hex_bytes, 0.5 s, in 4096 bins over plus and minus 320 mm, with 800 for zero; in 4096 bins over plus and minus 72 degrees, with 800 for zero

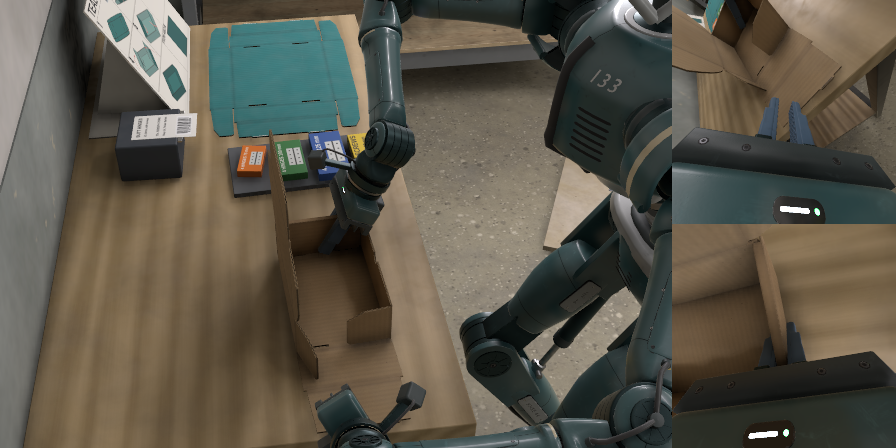R -31 952 1092, -48 87 -8, -18 -1 98, 9. L 2 923 727, -9 56 82, 51 73 -45, 16. Base. Camera 970, -1 64 77, 100 2 0

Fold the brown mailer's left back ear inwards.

800800800800800800FFF7666F28848768653ECD27800800800
